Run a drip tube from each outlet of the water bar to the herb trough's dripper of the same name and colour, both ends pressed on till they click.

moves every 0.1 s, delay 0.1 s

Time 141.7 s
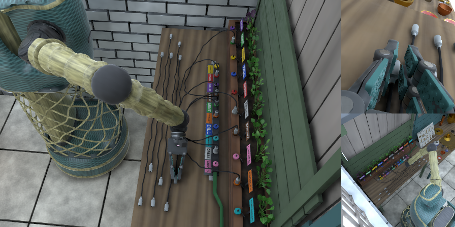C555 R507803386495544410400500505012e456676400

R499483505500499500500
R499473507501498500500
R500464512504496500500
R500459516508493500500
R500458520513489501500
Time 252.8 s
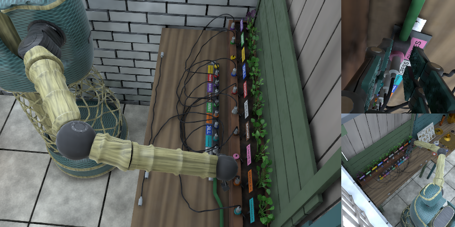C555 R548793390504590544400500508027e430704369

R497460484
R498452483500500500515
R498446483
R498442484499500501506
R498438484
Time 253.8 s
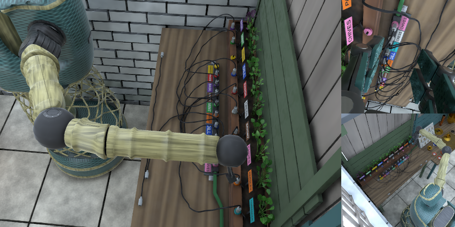C555 R541738373503593537400500509049e420687369

R446497511480500502500
R442507514478500503500
R440513516477499503500
R440516517477499503500
R442522518475500503500
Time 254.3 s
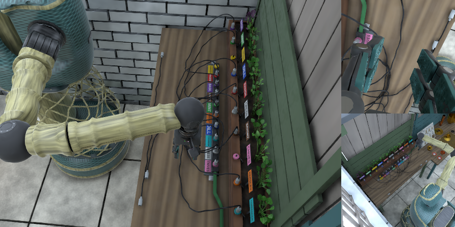C555 R507740381501600494400501508049e389692359

R447528518473500504500e482522492
R453536518471499504500e492517495
R458544518470499504500
R463548518469500504500
R470549516470500503500
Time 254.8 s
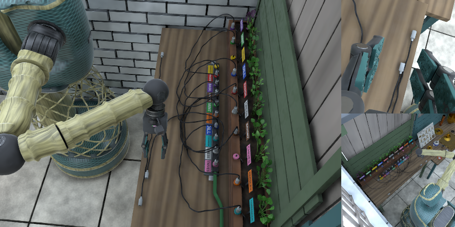C555 R483761389496581442400501507049e385698357

R480545513475500503500
R488541509481500502500
R493538507483500502500
R496538506484500502500
R499536506486500502500
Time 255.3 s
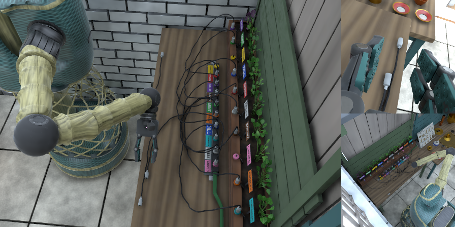C555 R477784393494552415400500507049e415687367

R500526504490500501500e547495522
R499514502494500500500e532489519
R498505502e515492511
hold
hold
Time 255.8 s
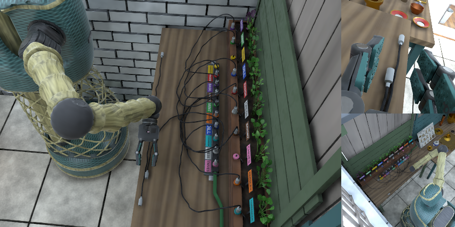C555 R477792395493542409400500507049e431685375

hold
hold
R500505500499500500473
R500511497498499500500
R500517494498499500500
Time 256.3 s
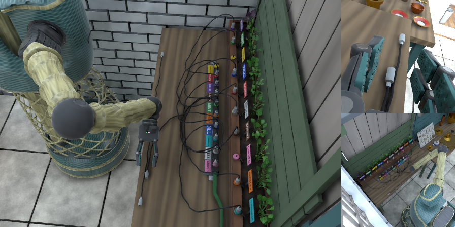C555 R477793394494541409400500507045e431685376

R500520493497499500500
R500519495
R499515498
R499509500500500500500
R499505500
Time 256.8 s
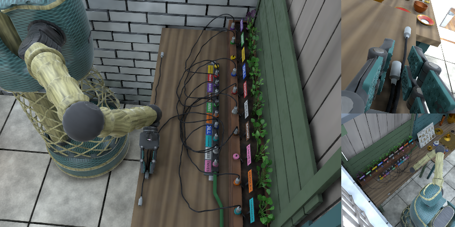C555 R477803391494538408400500506022e437691377

hold
hold
R499501500500500500477
hold
hold
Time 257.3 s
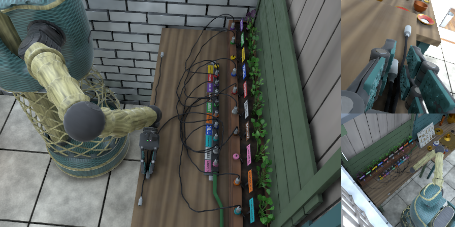C555 R477803391494538408400500506013e438691377

hold
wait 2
R500497502
R500492503501500500500
R499482504502499500500
R499474504504499499500
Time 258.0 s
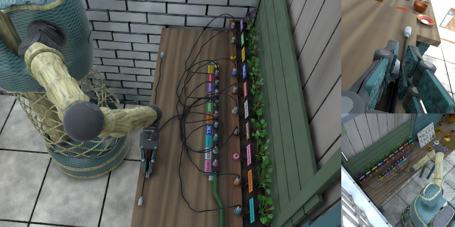C555 R477801391494539408400500506012e435689376

R499468504507497499500
R500465504509494500500
R500467503510492500500e446492479
R501472501510491501500e440512473
R501475500511491501500e436529470
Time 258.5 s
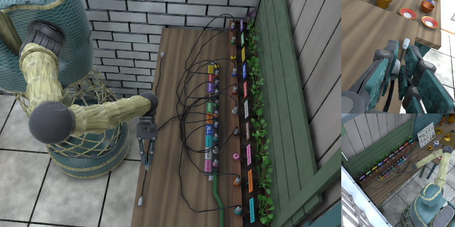C555 R477785393502552414400500497012e415682369

R501476499511491501500e438541472
R501475499511490501500e442552477
R502475500511490502500e450557482
R502476499511490502500e460555489
R503476498511489503500e466551492
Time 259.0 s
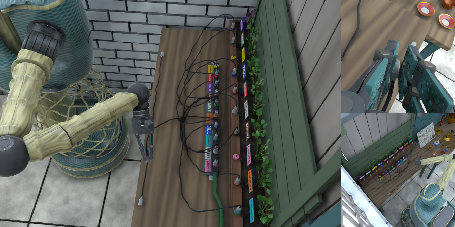C555 R479769393516571432403499477012e378712354

R506471499514485505500
R510468499517481507500
R515472499517478508500
R520479500515476509500
R523485501513474510500
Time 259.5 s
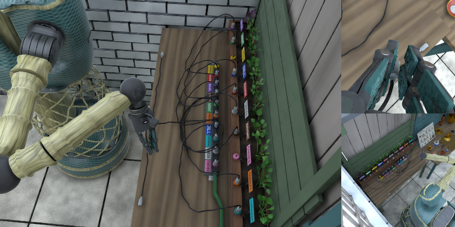C555 R485754391524590463417499445012e370726353

R525489503512473510500e512471500
R526491504511473511500e521470502
R531492505512469514500
R538489507512465517500
R539489509510466517500
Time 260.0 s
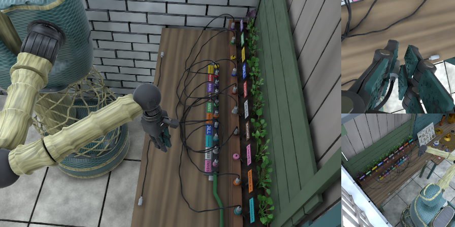C555 R498748392515598491451499413012e382707354

R534492509505471514500e548447517
R532494508502472512500
R537496508501472511500
R543501508500471510500
R547503506499470508500
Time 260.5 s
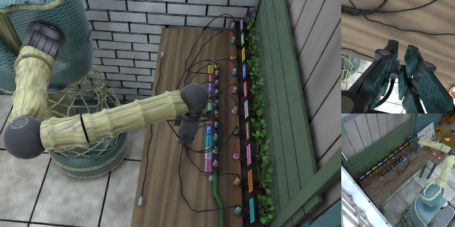C555 R519745397489599500506500400012e412683367

R548504506498470507500
R548503508497470506500
R547504509496470506500
R544505507495470506500
R540507505494470505500
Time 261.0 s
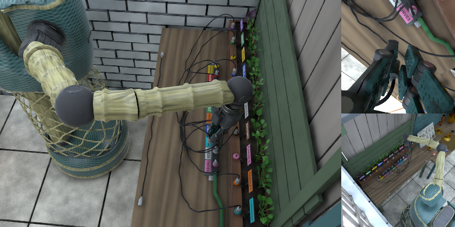C555 R546747401479597486559502420012e443677387

R534510503493469504500
R527512502493470503500
R519515500493471502500
R513519499493472502500
R507520498495475501500
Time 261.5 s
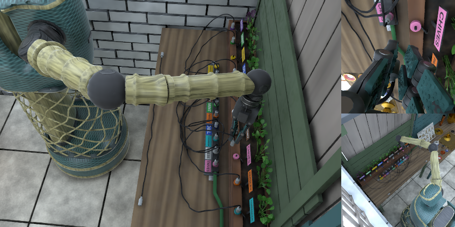C555 R563755402485592464593501464012e455678397

R502519499497480500500
R498515500499486499500
R498510501500492500500
R498504501500497500500
hold
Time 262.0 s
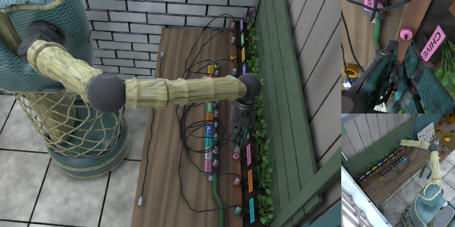C555 R564763402496591458600500491013e454680394

hold
hold
hold
R500505502
R502510503501500500500
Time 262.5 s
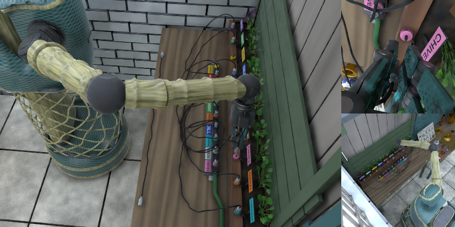C555 R564763402496591458600500491013e454681394

R504516505
R504519506501500500500
R503518505
R502515503501499499500
R501511502
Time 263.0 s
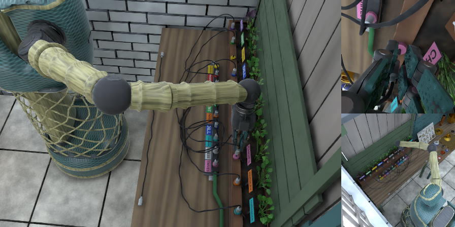C555 R566772404496591459600501491013e457684396

R499509501
R499510501501500500500
R499511501502500500500
R499514499503500500500
R499518499504500500500
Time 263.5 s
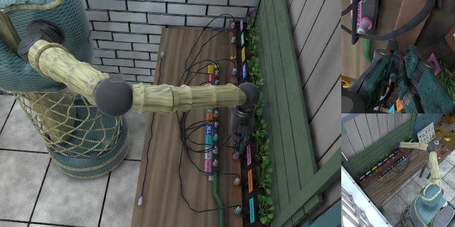C555 R567776404497592460600500492012e458687395

R499519499
R499520499504500500500
hold
R499518498504500501500
R499512499503500501500
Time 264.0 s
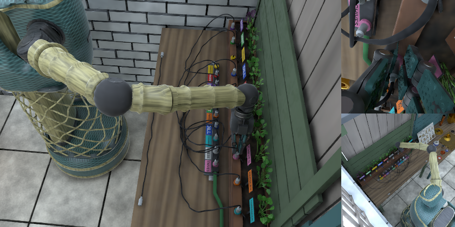C555 R567777404498592461600499492012e458687395

R499506500501500501500
R499501500500499501500
R499498501
R499497501500500500500
hold
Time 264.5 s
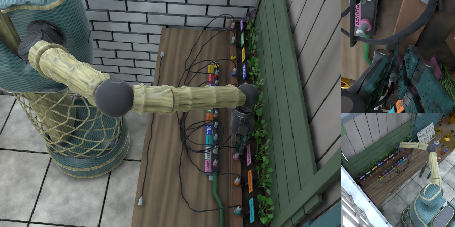C555 R567777404497592461600500492012e458687395

hold
R499499501
R499500501499500500514
hold
hold
R499501501
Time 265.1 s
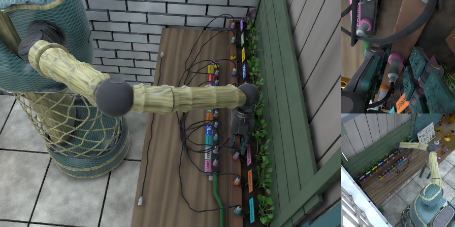C555 R567777404497592460600500492027e458686396

R499500501
R499496503
R499490505500500500510
R498483508500501500500e501498502
R497476510501504500523e500496502
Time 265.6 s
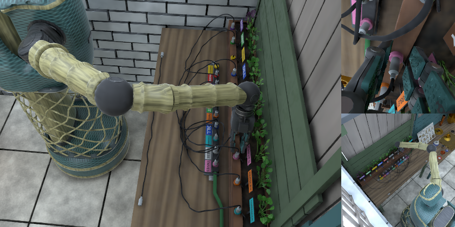C555 R567773406496592460600500491037e457685396

R492470508503510499500
R486466503505516499500
R478468495507524498500
R471474490508529497500
R466482486509531496500
